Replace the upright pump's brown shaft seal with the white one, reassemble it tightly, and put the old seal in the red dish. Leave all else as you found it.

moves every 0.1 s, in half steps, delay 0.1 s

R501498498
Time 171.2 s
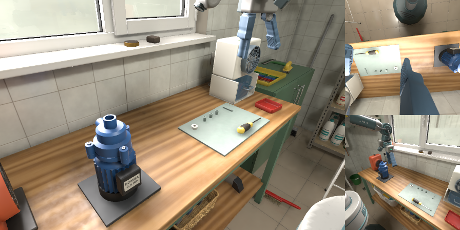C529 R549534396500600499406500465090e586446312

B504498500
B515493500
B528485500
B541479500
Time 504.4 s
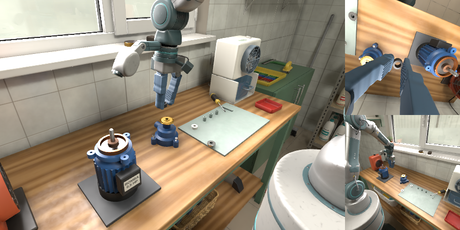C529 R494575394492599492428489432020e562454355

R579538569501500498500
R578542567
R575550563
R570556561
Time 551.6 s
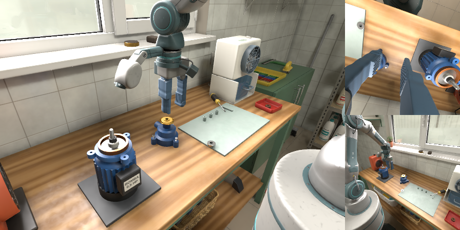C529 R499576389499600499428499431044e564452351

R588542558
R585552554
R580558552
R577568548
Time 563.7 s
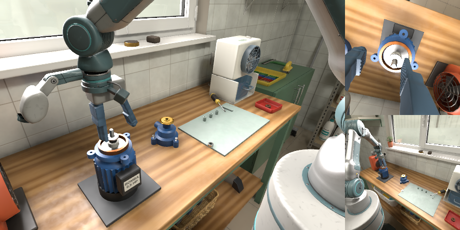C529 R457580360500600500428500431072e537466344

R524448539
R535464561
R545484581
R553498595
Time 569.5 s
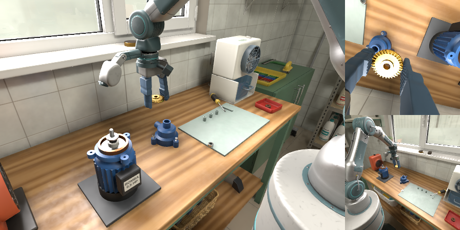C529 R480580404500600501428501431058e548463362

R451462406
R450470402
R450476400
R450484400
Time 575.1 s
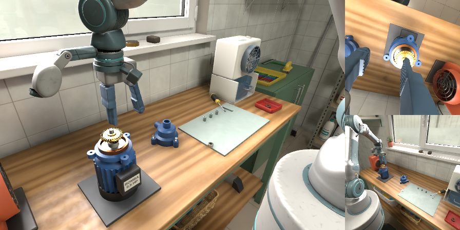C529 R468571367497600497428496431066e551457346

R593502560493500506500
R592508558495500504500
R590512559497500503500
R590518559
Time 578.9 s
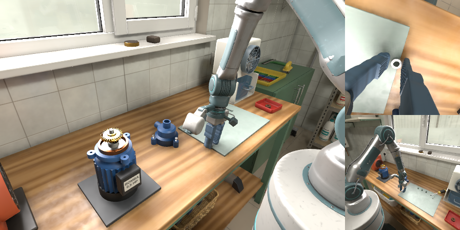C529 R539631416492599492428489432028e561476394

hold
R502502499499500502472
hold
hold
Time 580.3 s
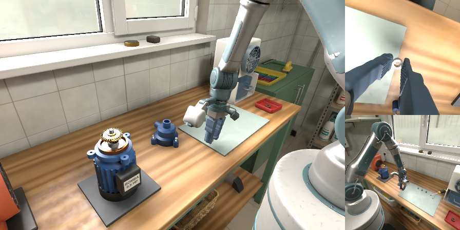C529 R537619415490599492428487432022e565466385

R467400472
R455404467498498501500
R445410462
R438416458
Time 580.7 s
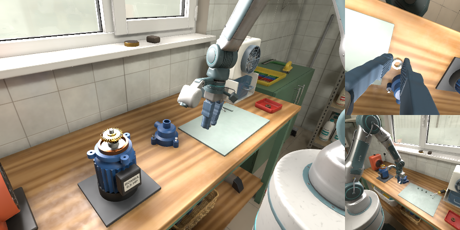C529 R531602410490599491428487432022e569458373

R434422453
R429428450
R423436445
R418444443499500502500
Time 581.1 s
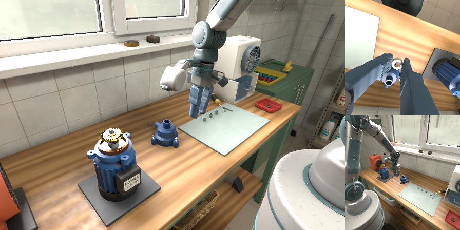C529 R515584400491599491428487431022e570452358

R416452441
R414458440
R413464438
R410472437
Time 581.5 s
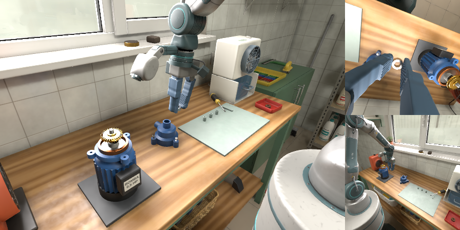C529 R500575389491599491428487432022e567451353

R410478437
R409484437
R408488435
R409492437
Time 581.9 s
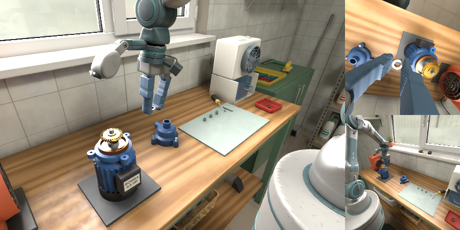C529 R478571375491599491428487432022e556455348

R414496440
R426504449
R444510460
R468518476
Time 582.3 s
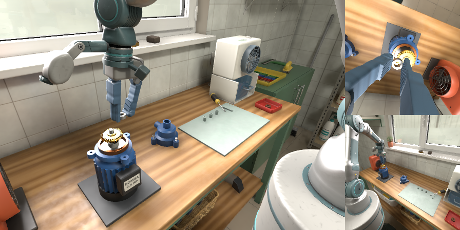C529 R463570364491599491428487432022e548458346

R485520490
R497518497
R501512498
hold
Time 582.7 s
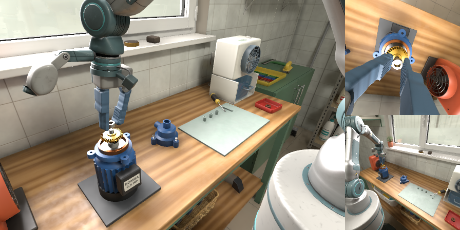C529 R458574361490599490428486431022e544461346

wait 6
R504496499
hold
hold
R504498499
R504500499
R502504499
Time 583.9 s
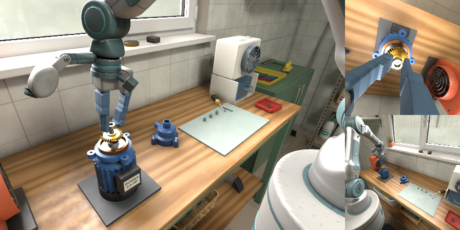C529 R458575361490599490428486431022e544461346

R502506499
R502508499
R504508499
R504508499
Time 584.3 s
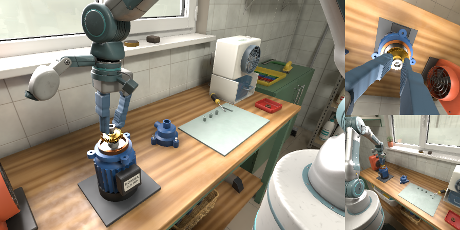C529 R458577361490599490428486431022e543462346

R504508499
R504508499
R503506497
R504496499
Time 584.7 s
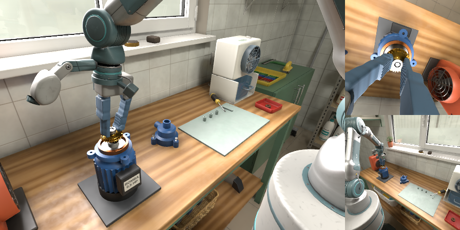C529 R458579361490599491428486431022e542463346

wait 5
R503498497
R503500497
R504504499
R502506499
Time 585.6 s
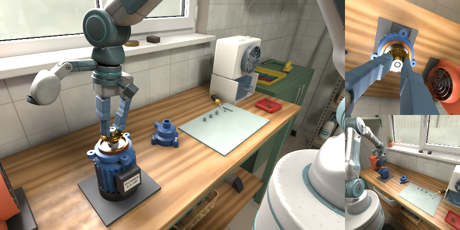C529 R458579361490599491429486431022e542463346

R502508499
R502512499
hold
R504514499
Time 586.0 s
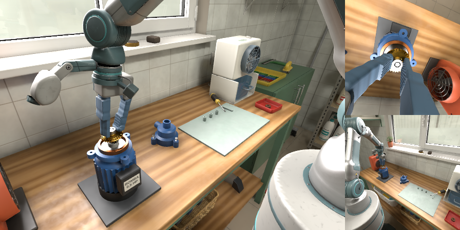C529 R458579361490599490429486431022e542463346

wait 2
R504512499
R504508499
R504502499
R504498499
R504494499
R504492499
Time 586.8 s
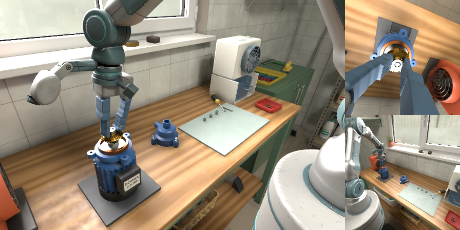C529 R458579361490599490428486432022e542463346

hold
hold
R504496499
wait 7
R504496499500500500510
R504496499500500500509
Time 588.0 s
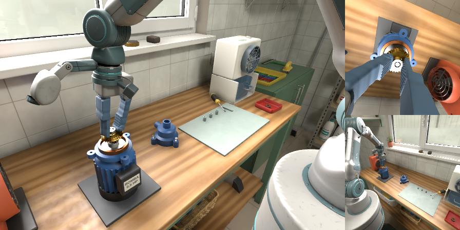C529 R458579361490599490429486432021e542463346

hold
R504498499
hold
hold
R504492499502500499519
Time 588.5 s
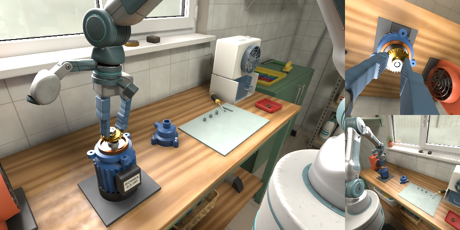C529 R458579361490599490429486432031e542463346

R504484499
R506472505507502494500
R510466512509502489500
R522466531513500488500
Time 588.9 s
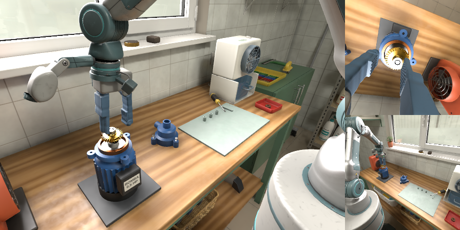C529 R458576362493600493428490432050e543462345

R532470551511500488500
R542482571508500491500
R548494586
R552504593
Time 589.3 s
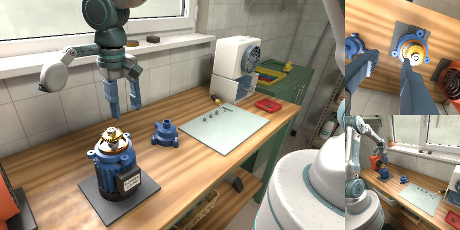C529 R465571374500600500427500431050e545461347

R555510594
R554516592
R552522591
R551530589
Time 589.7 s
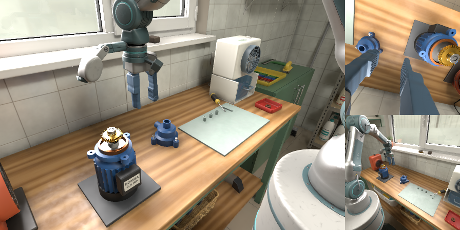C529 R475574394499600499428499431050e549460355

R549536588
R548546584
R546554578
R541564569
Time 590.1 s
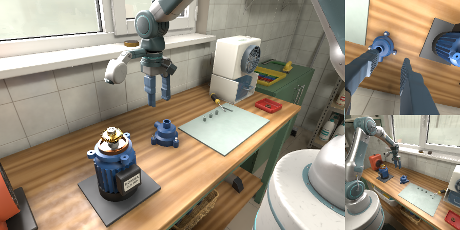C529 R486585414500600499428499431050e549465368

R536572560
R528574546
R520566534502500499500
R511550517
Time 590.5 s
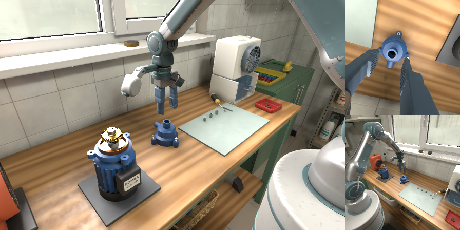C529 R491598423500600499427499431050e547470375

R506532507
R504514501
hold
hold
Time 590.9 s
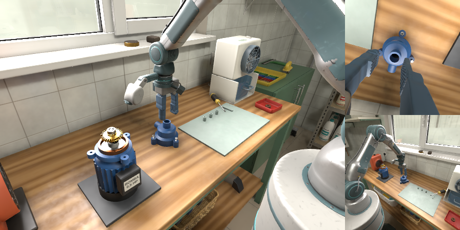C529 R492605425500600500428500431050e545475379

hold
R502506499
R502518499
R502530501
R501536502
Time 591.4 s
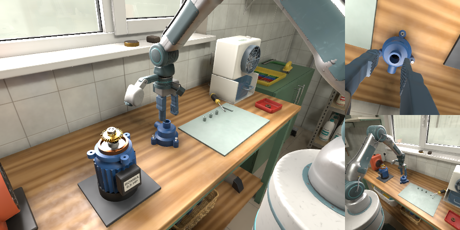C529 R492608425500600500427500431050e544477380

R502534501
R504528499
R504520499
R504514499
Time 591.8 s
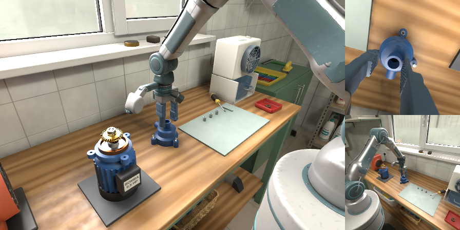C529 R492614426500600500427500431050e542480382

R502506501
R502502501
hold
hold
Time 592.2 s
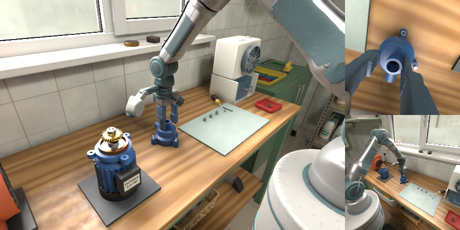C529 R492616426500600500427500431050e541481383

R504500499500500500460
R504500499500500500460
R504500499500500500460
R504500499502500499460
R501500498502500499467
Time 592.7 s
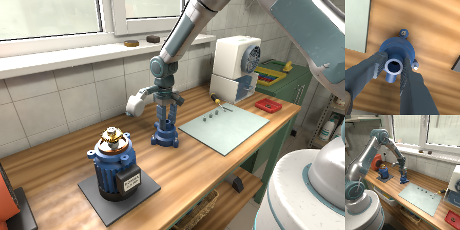C529 R492616426500600500427500431032e541481383

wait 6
R502496499
R502490499
R504480499
R503466497
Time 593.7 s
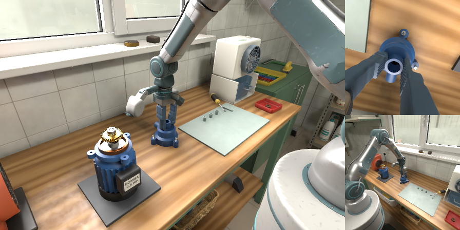C529 R492616426500600500427500431032e541481383

R501450498
R501434498
R499426496
R497420490
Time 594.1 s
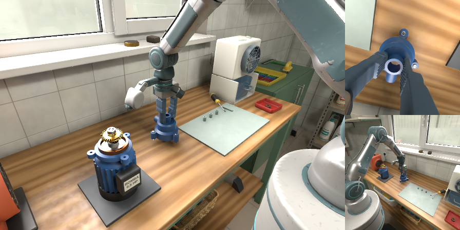C529 R492607426500600500427500431032e544476380

R494418487500498500500
R491416482
R487416479
R483418472
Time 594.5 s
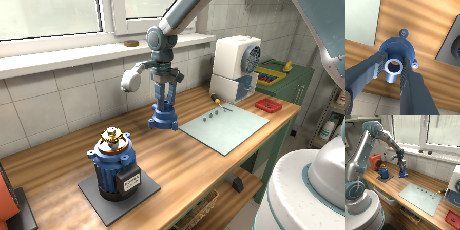C529 R490591423500600499428500431032e548469374

R480420468
R477422463502500501500
R476426461
R474430455
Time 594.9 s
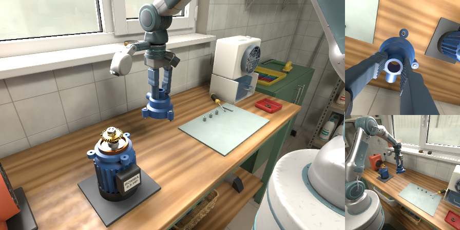C529 R485574415500600500428500431032e552462365

R472434454
R469438451
R466442448
R464446442
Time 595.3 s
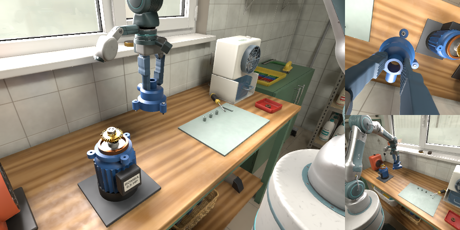C529 R479564406500600500428500431032e553460360

R462452440
R461458439
R459464437
R458468435
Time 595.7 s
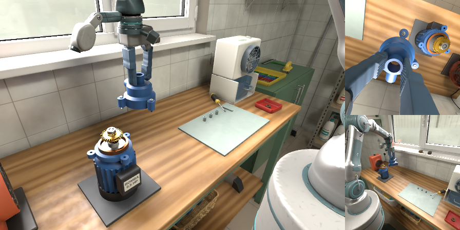C529 R470556394500600500428500431032e552459355

R457474433
R457478433
R457482433
R459488437
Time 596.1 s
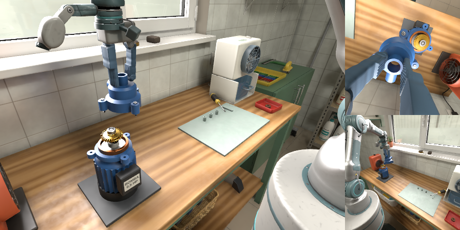C529 R461552381500600500428501431032e548460350

R464494442
R471500452
R479500463
R486504475
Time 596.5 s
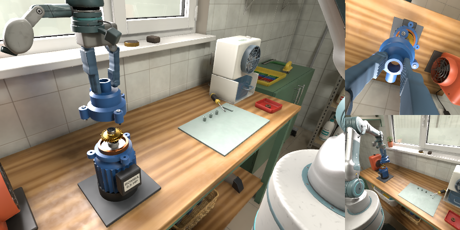C529 R453553369500600500428500431032e543462346

R494504485
R498504492
R503502495500500500500
hold
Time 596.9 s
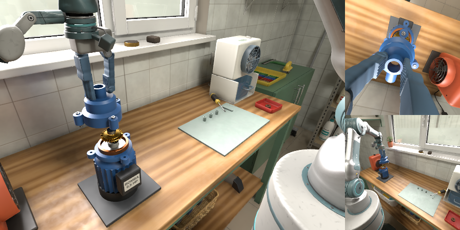C529 R451556367500600500428500431032e541463345

hold
hold
hold
R507492496
R514492490
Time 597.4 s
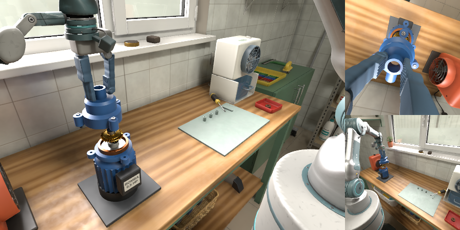C529 R451556367500600500428500431032e540463345

R522492481502502499500
R528492475
R528498475500502500500
R523508481500502500500
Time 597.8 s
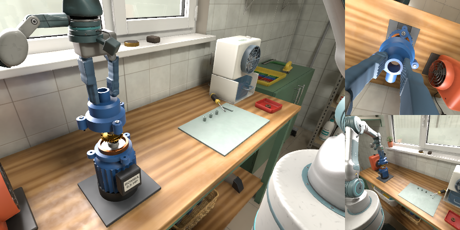C529 R455556363500600501427500431032e543461343

R515518487
R508528493
R505528496
R504526499
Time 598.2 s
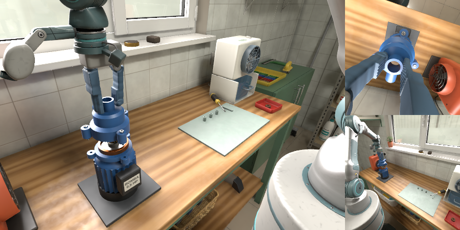C529 R457562361500600500427500432032e544460342

R504520499
R504516499
R504508499
R504502499
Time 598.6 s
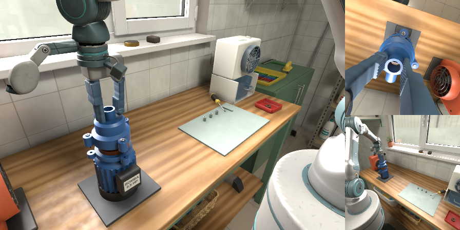C529 R457568361500600500427500432032e542462342

hold
R504494499
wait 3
R501494498
R503498497
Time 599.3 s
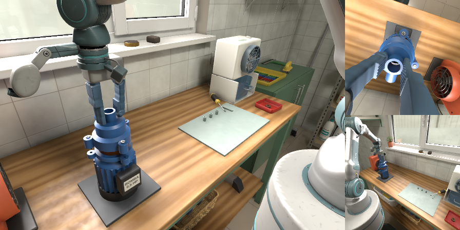C529 R457569361500600500427500432032e542462343

R503500497
R504502499
R504502499
R504502499
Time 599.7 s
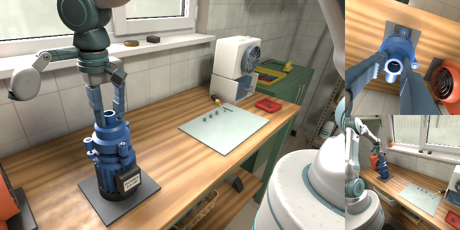C529 R457571361500600500427500432032e541463343

R504506499
R506510498
R506514498
R504492499500500500500
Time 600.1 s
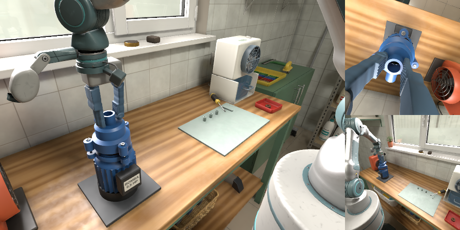C529 R457571360501600502427502432032e540463342

hold
hold
hold
hold
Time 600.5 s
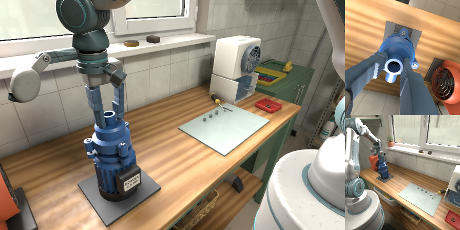C529 R457571361500600500427500432032e541463343

hold
hold
R504494501500502500500
R506496498
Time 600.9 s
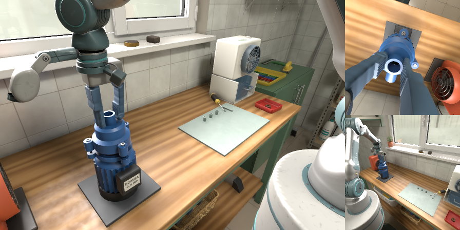C529 R457571361500600500427501432032e541463343

R506498498500500500500
R504500499
R502502499
R502504499
